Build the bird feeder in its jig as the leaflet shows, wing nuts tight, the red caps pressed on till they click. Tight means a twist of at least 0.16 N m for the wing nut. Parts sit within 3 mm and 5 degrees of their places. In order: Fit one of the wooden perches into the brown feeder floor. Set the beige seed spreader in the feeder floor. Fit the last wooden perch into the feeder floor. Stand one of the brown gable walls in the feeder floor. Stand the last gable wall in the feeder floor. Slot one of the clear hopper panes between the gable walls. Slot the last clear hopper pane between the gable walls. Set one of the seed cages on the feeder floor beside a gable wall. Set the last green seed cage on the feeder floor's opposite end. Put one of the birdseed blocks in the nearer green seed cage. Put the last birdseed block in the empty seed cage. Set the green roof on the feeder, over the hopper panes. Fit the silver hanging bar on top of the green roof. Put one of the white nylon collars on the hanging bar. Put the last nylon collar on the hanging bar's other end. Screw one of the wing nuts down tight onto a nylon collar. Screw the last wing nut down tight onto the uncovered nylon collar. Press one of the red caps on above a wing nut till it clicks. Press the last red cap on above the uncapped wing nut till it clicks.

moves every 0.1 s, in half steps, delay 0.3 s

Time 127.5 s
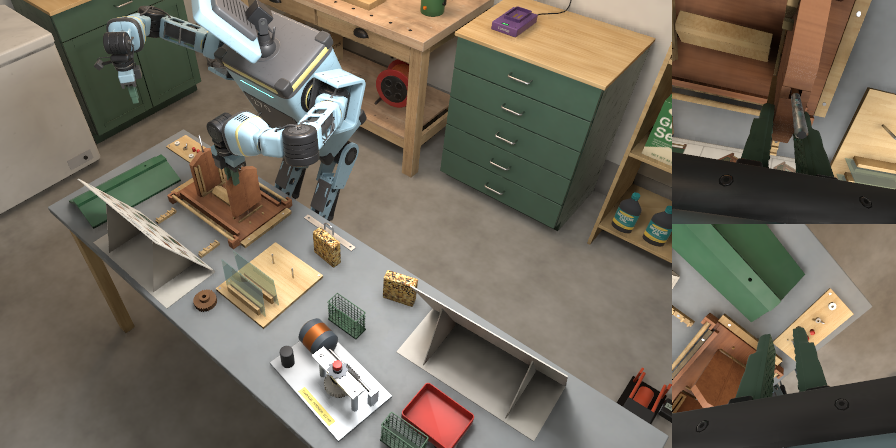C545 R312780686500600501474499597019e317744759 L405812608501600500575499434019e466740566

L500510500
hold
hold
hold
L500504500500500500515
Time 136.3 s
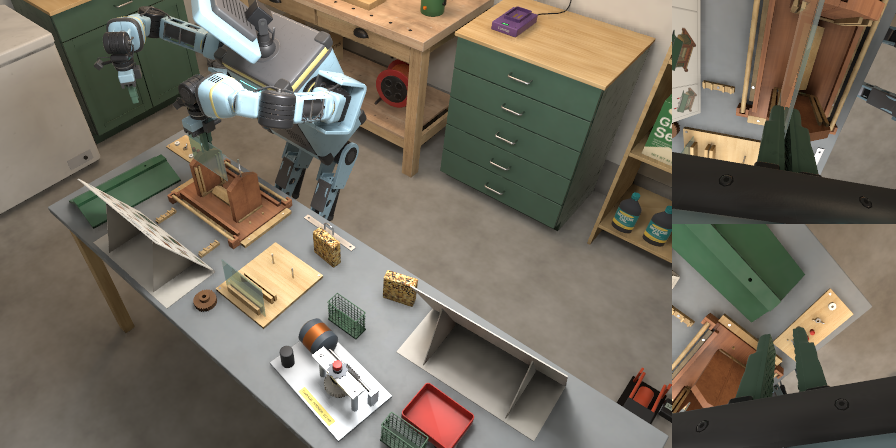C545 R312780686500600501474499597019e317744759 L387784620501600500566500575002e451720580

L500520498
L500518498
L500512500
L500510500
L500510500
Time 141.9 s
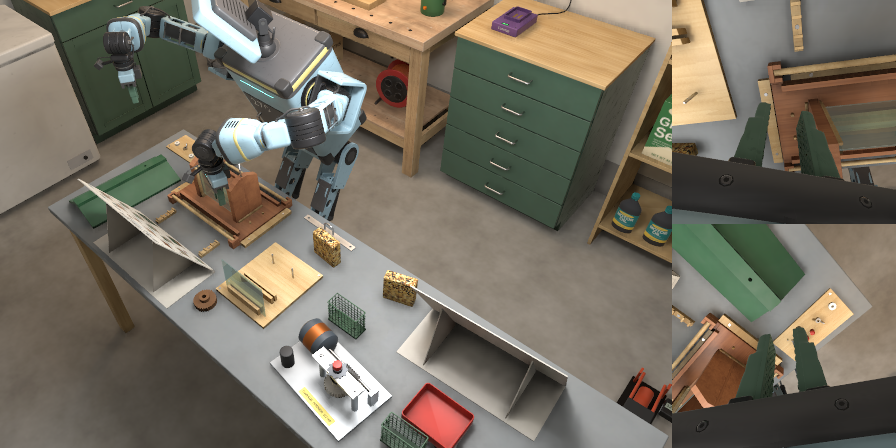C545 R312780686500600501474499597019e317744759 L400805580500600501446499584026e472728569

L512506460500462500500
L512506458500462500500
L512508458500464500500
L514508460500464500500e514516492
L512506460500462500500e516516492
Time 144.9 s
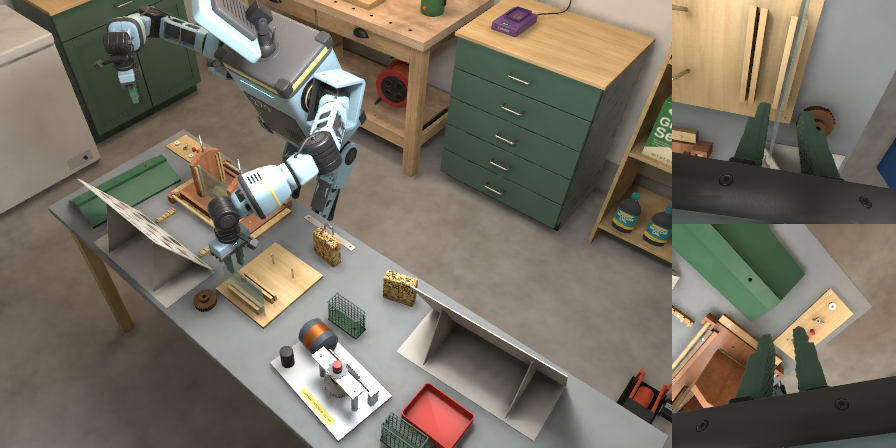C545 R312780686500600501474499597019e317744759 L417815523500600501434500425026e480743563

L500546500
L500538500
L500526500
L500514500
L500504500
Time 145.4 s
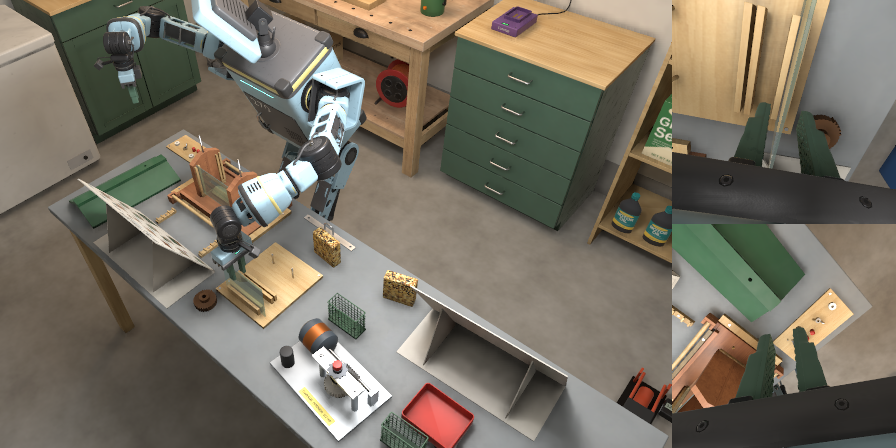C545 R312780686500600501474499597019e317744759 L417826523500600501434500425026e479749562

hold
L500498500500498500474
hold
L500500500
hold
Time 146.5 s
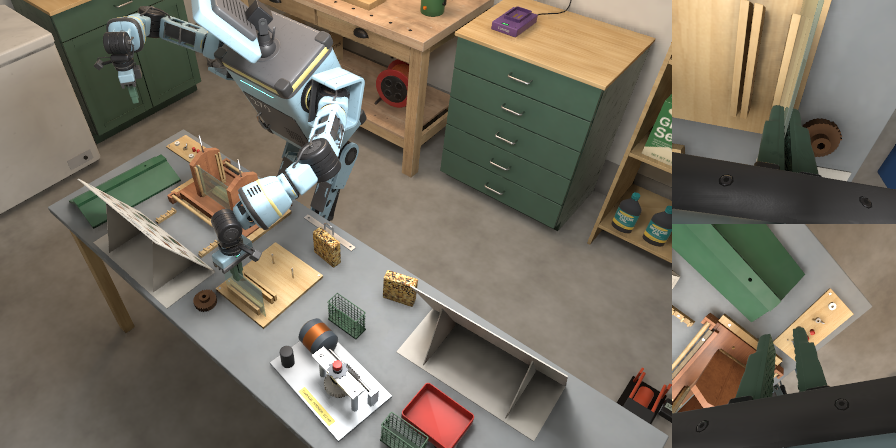C545 R312780686500600501474499597019e317744759 L417827523500600500434500425002e480748562

L498426520500516500500e512460506
L494444536500528500500e514464508
L494460544500536500500
L493472548500538500500
L493472546500536500500
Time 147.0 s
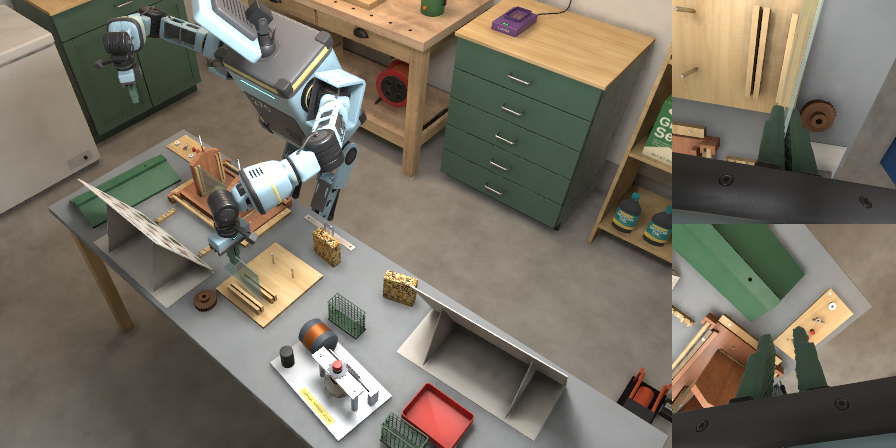C545 R312779686500600501474499597019e317743759 L417807526499600501428500431002e483738564

L493474548500536498500
L493474548500538500500
L493474548502538500500
L493472546502538500500
L493474548500538500500
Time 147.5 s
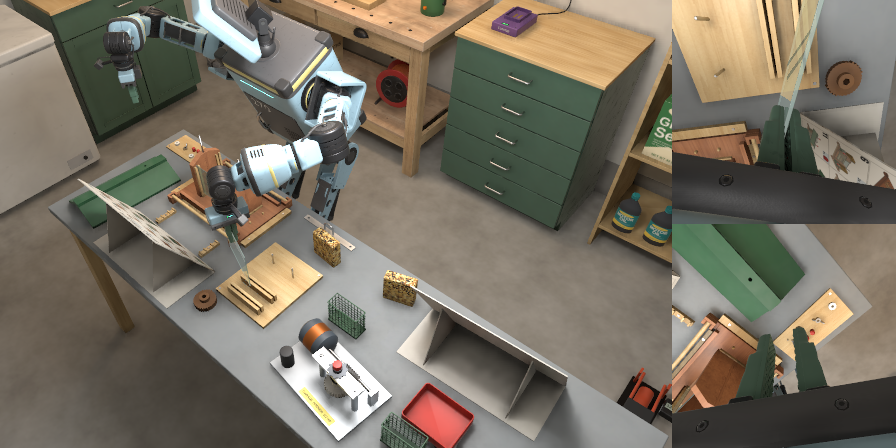C545 R312780686500600501474499597019e317744759 L415799541500600500407500464002e487734565

L493474548500536500500
L493474548500536500500
L493474548500538500500e500482506
L493474548500538500500e500484506
L493474548500538500500e496484506
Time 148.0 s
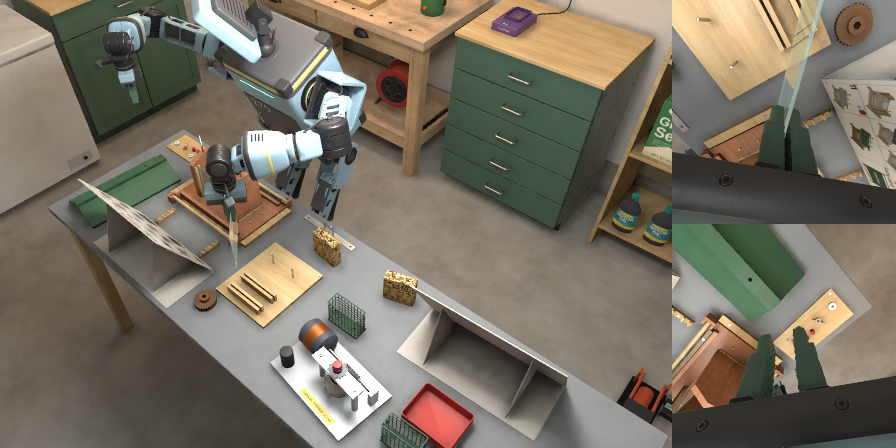C545 R312780686500600501474499597019e317744759 L414792553500600501400500495002e489731566

L493476548502538500500
L491470548500536500500
L493474548500536500500
L493474548500538500500
L493474548502538500500
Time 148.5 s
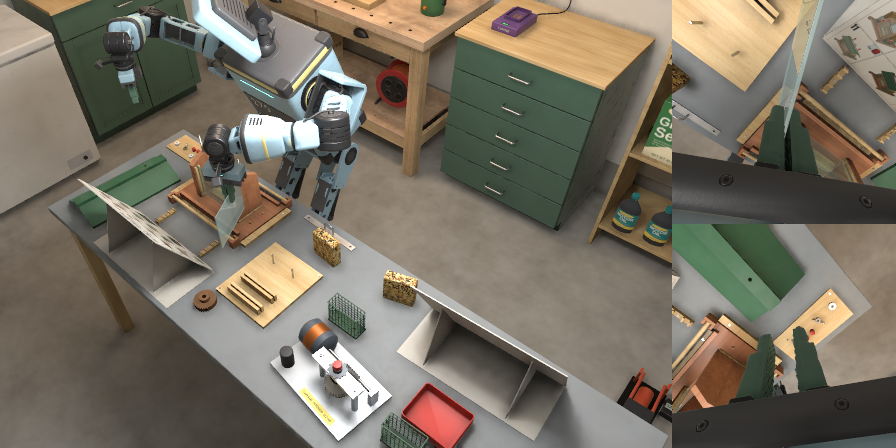C545 R312780686500600501474499597019e317744759 L412785566500600501405500531002e488727568

L493474548500538500500
L493474548500538500500
L493474546500536500500
L493472548500536500500
L493474548500538500500e484478512
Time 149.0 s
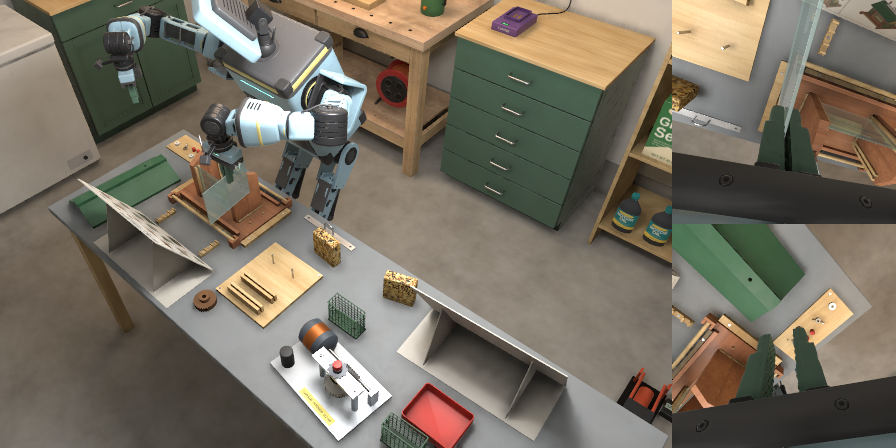C545 R312780686500600501474499597019e317744759 L410778579500600500422500563002e486724569

L493474548500538500500e484482510
L493474548502536500500e480488508
L493474546502536500500e480486510
L493474548500538500500
L493474548500538500500
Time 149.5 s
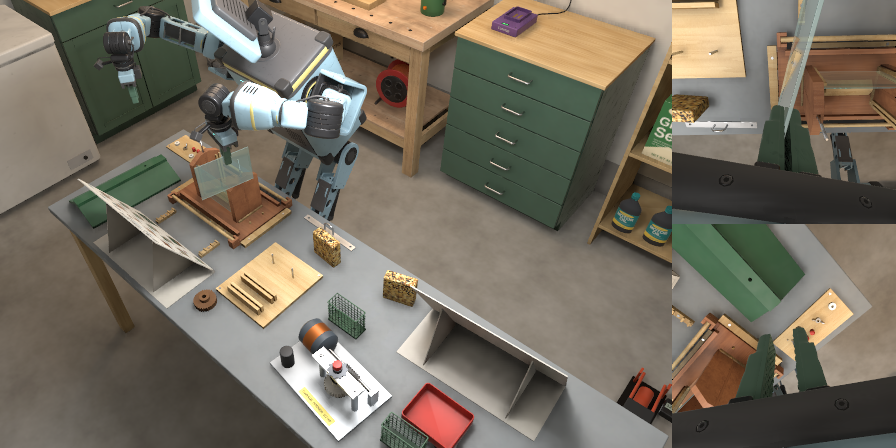C545 R312780686500600501474499597019e317744759 L408771592500600500449500586002e481720571

L493472548500538500500
L493474548500538500500
L491478548500538500500
L493484548500536500500
L493490548502536500500
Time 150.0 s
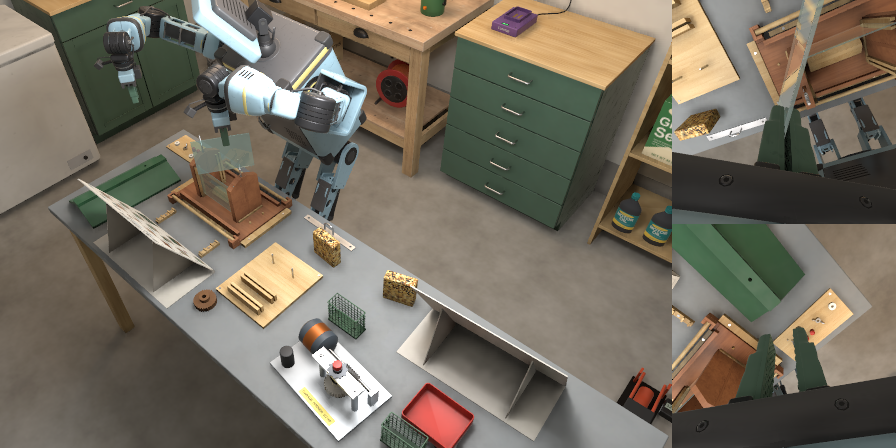C545 R312780686500600501474499597019e317744759 L407763606500600500487500599002e475716574

L493498548502538500500
L493508546500538500500
L493516548500536500500e470498510
L493524548500536500500e468500510
L491530548500538500500e462508508
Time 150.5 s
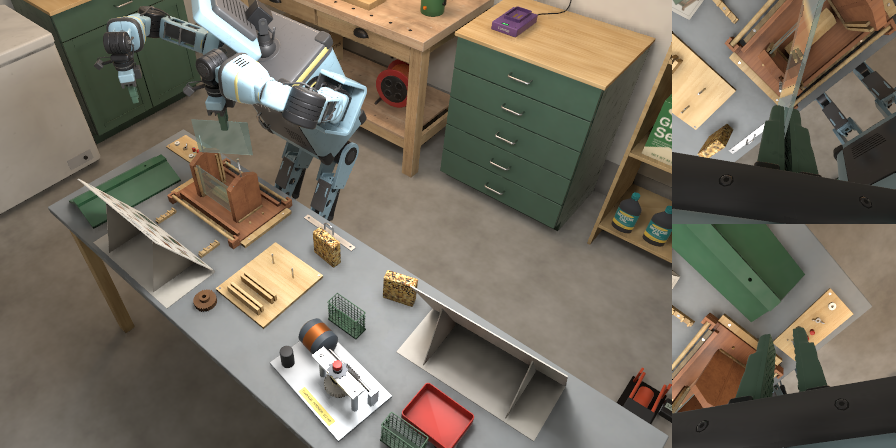C545 R312780686500600501474499597019e317744759 L405761618501600500519499598002e467715577

L493536548500538500500e462514506
L493542546502536500500e462516506
L494556542502534500500
L494566536500528502500
L498562522500516500500
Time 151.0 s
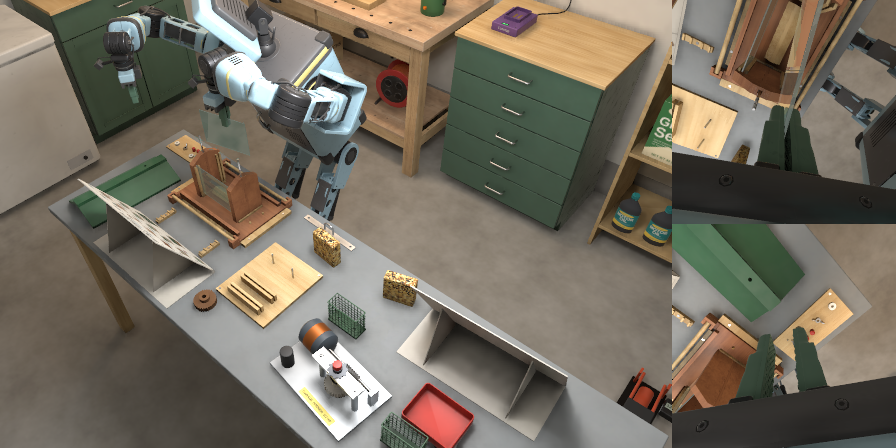C545 R312780686500600501474499597019e317744759 L403770632501600500555499584002e457718579

L500546508500506500500
L500526502
hold
hold
hold
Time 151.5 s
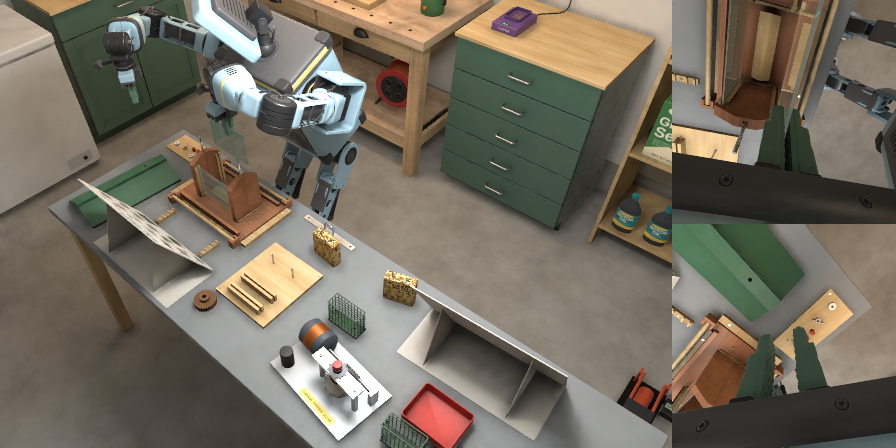C545 R312780686500600501474499597019e317744759 L402784637501600500566500575002e450724579

L500508500
L500518498
L500518498
L500512500
L500510500
L500510500
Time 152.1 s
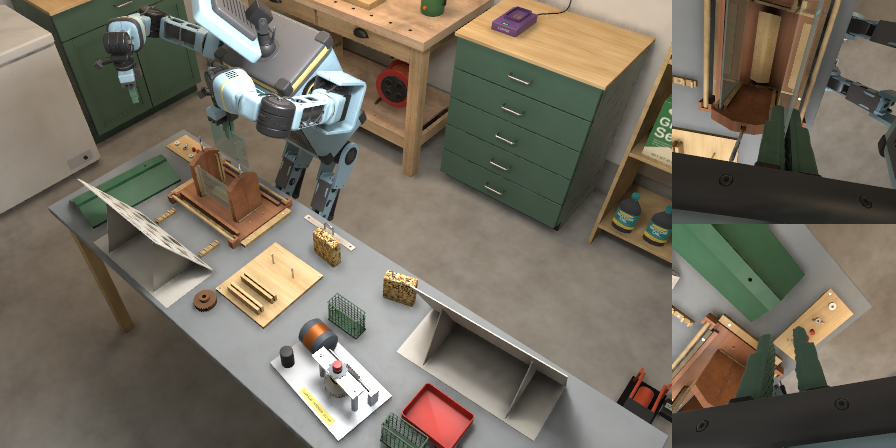C545 R312780686500600501474499597019e317744759 L402787637501600500566500575002e450725578

hold
hold
hold
L502510500
L502518500502502500500
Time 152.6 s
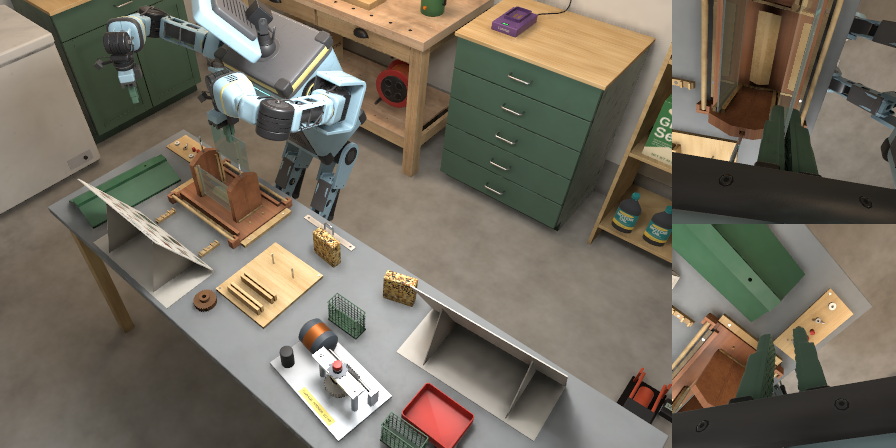C545 R312780686500600501474499597019e317744759 L402789637501600500566500575002e449726578

L500520500
L498518500500500500500
L500520500e494502504
L502530500
L500554500
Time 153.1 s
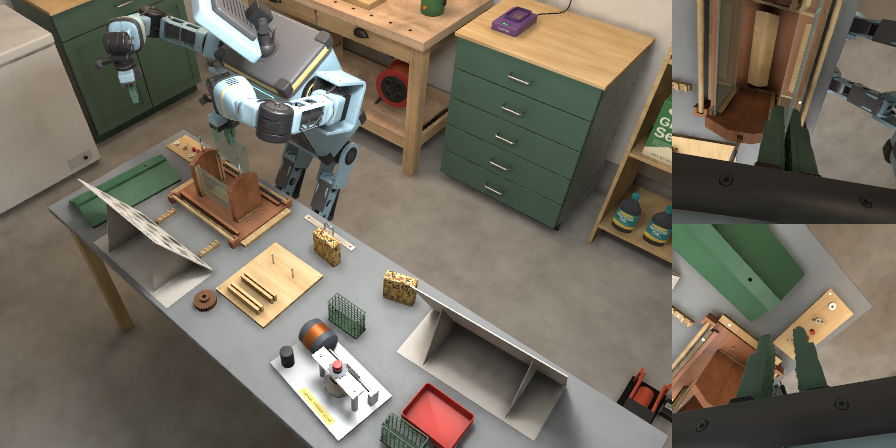C545 R312780686500600501474499597019e317744759 L402792637501600501567499575002e449729577

L500576500
L500586500
L500584500e480540500
L500564502e484528502
L500542502e490522500
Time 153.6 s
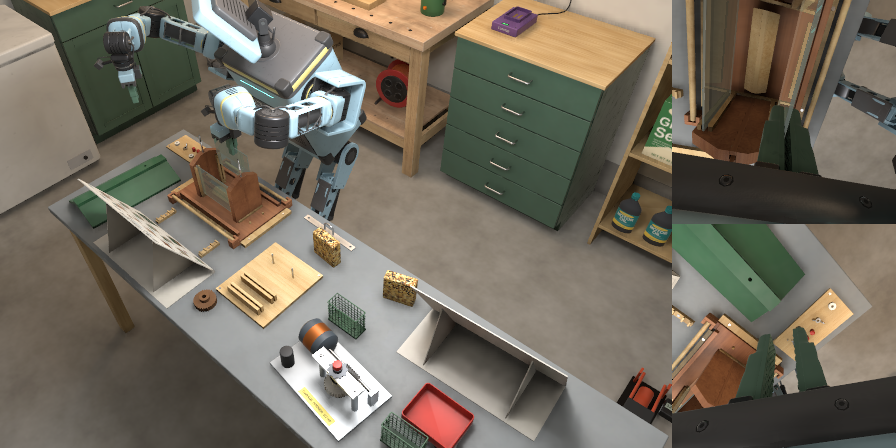C545 R312780686500600501474499597019e317744759 L402807637501600500566499575002e445736576

L500528500
L500522500
L500512500
hold
hold
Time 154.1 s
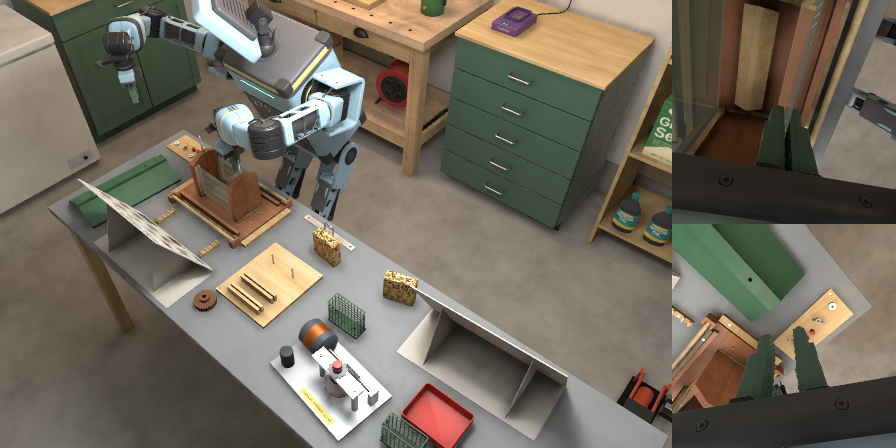C545 R312780686500600501474499597019e317744759 L402821637501600500566499575002e442743577

L500502500500500500515
hold
hold
hold
hold
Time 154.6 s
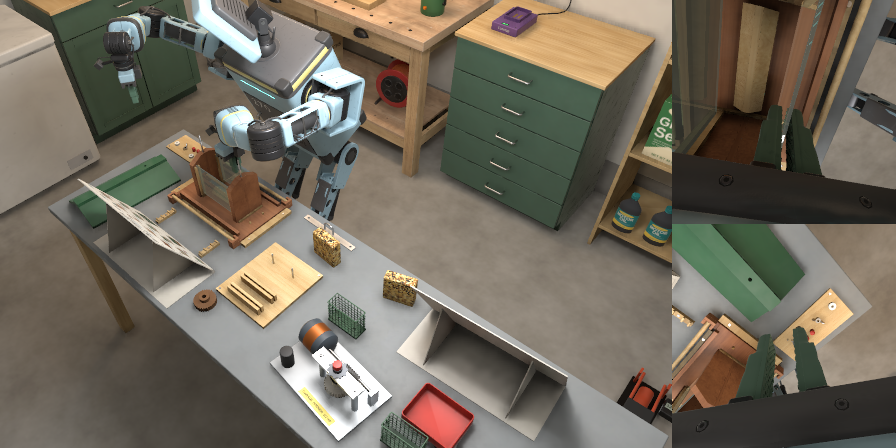C545 R312780686500600501474499597019e317744759 L402822637501600500566499575017e442743577

hold
R506506470500498502505 L500474498
R515510438498496504500 L500446498
R523514414498496506500 L502424494500498500500
R525516400498496508500e487470416 L508414492500496500500
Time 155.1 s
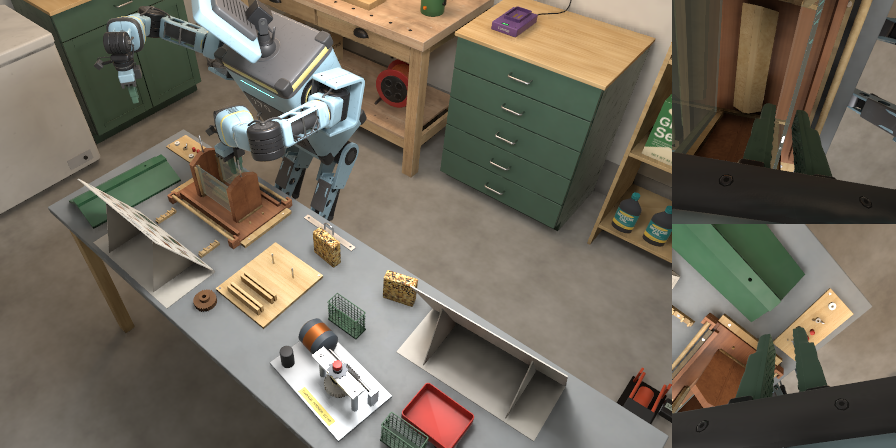C545 R313781681499600501473499596019e316743757 L402818637501600500566499575017e442742577

R527516394496494508500 L518412474500486500500
R527516392496494506500 L531418452500474498500e574452481
R527516392496494506500 L539426440500468500500
R527518392496494508500 L541436436500464500500
R527518394496494508500 L543452434500464498500
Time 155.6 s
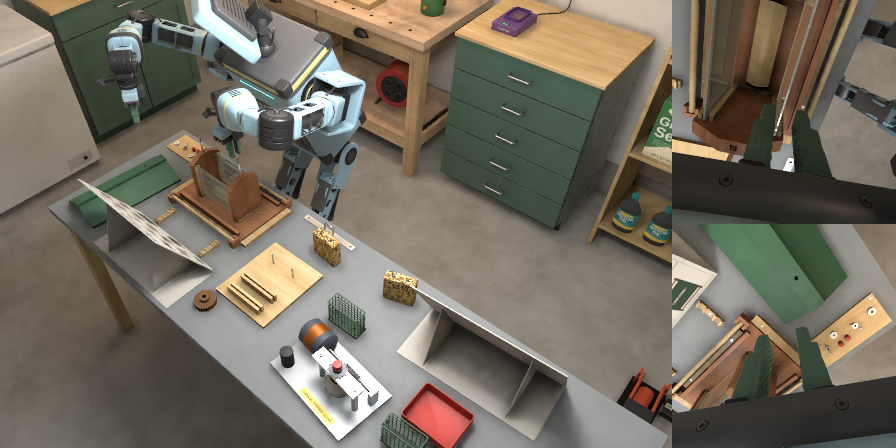C545 R319784657494600498469500595024e313736733 L406797632501600500558499582017e454730574

R525516394496494508500 L543464432500464498500
R525516392496494508500 L543476432500464500500
R527516392496494508500 L543486432500464500500e584504491
R527518394496494508500 L543492432500462498500
R525518394496494508500 L543492432500462498500
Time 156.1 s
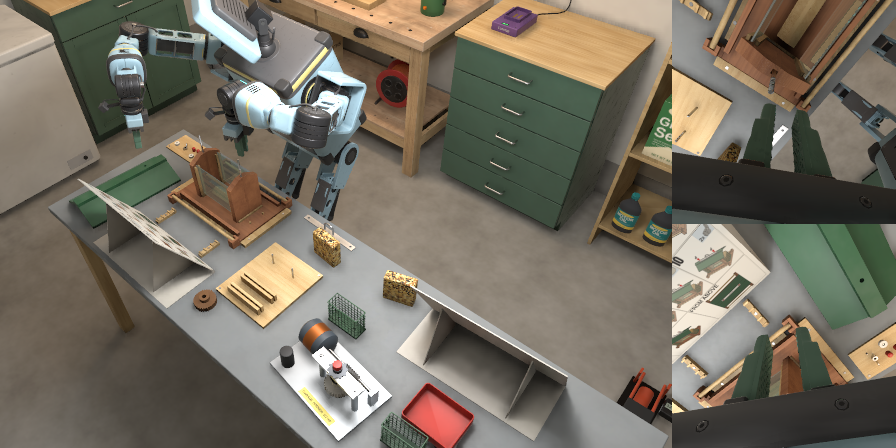C545 R326789627487599495463499593024e317735705 L417785614500600501527499596017e479727568

R525518394496494508500e555506405 L543494432498464498500
R525516394496494508500 L543494432498464500500
R523514396496494508500 L543494432500464500500
R523514404496496508500 L543492432500464500500
R517512426498496506500 L543492434498464500500e556518511
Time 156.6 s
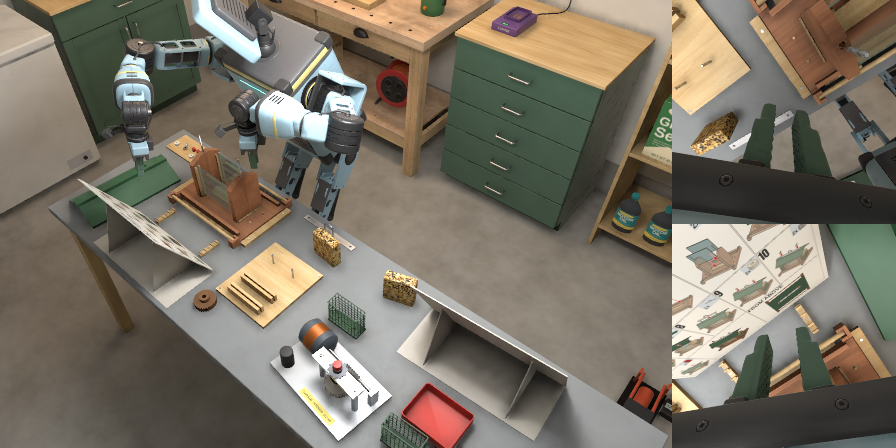C545 R333794598480598492458499591024e331738678 L429783596500600501492499600017e500731567

R511508450498498504500 L543494434498464498500e554512513
R502504476 L543494434500464498500
R498500492 L541494434500462500500
L541494434500462500500
L541494434498466498500
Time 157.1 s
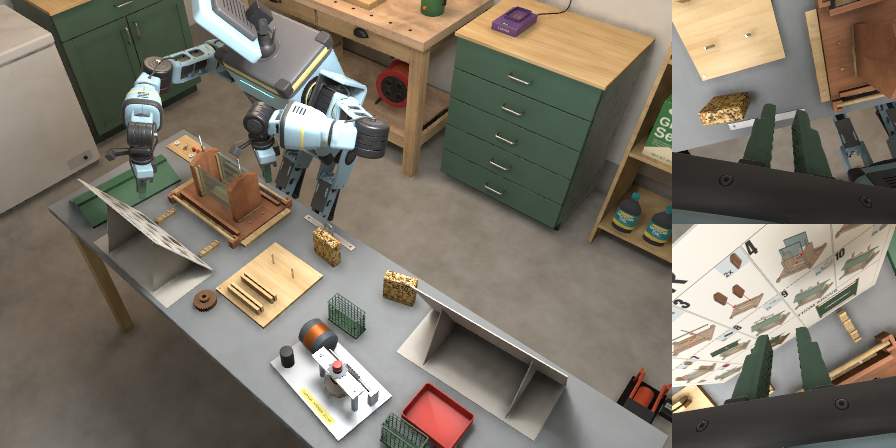C545 R337797581477597490456499590024e345742663 L441781577500600502459499591017e516737570

L535496446498472498500
L524496462500480500500
L514498480500488500500
hold
hold
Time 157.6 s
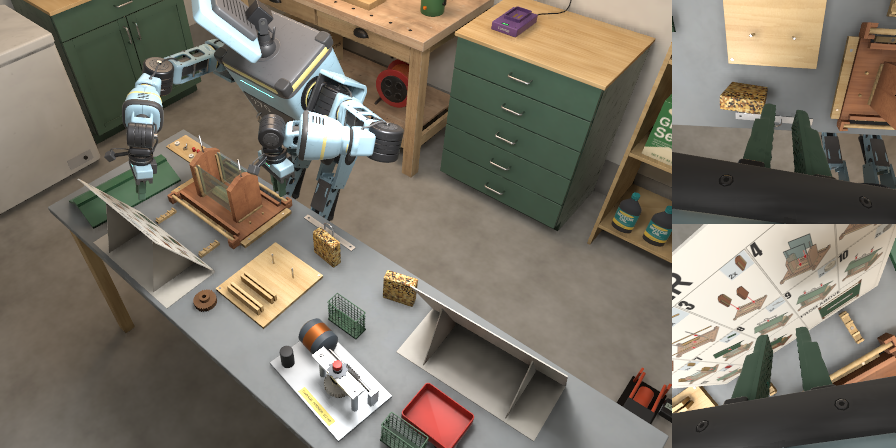C545 R337797580477597490456499590024e345743663 L450780562500600502434499576017e524742572

hold
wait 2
B500501500
B501503501
B502505502
L500500498 B502507502
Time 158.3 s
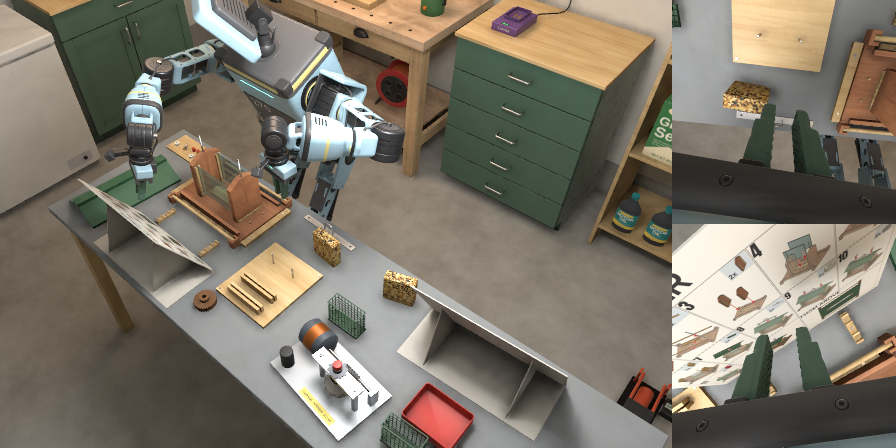C545 R337797581477597489456499590024e346743663 L451780561500600501433499574017e525742572

B503509503
B503511504
B504513505
B504515505
B505517506
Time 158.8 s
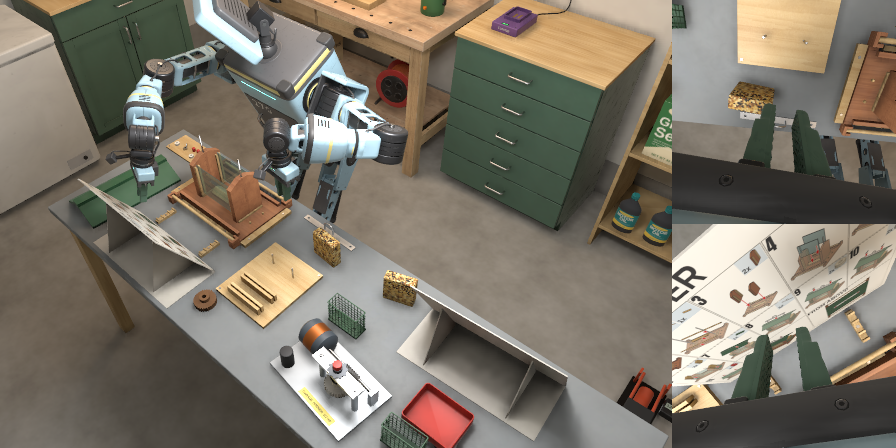C545 R340797576477597489455499589024e348743658 L454779558500600501432499574017e528742569

B505519507
B506520507
B506522508
B507524508
B507526509
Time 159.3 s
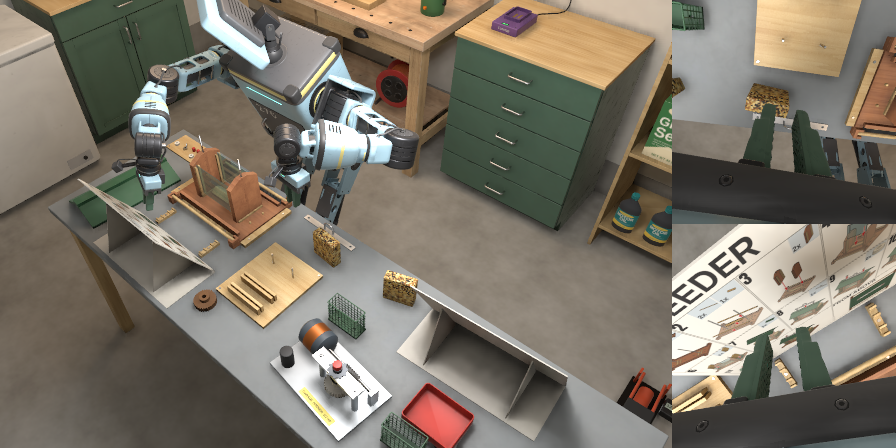C545 R348797566477597489453499588024e354743647 L462779550500600501431499572017e536742563

B508527510
B508528510
B508530510
B509531511
B509532512
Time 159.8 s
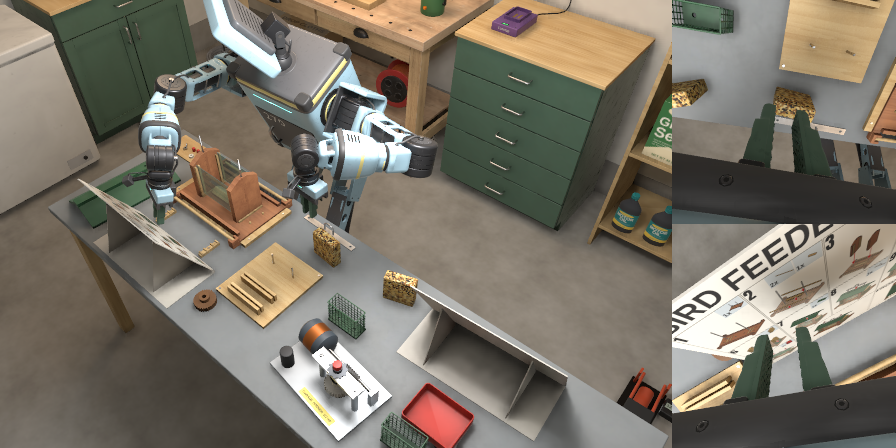C545 R360797550477597488450499587024e364743631 L475779539500600501428499570017e549742553

B510534512
B510535512
B510536513
B510536513
B510537513
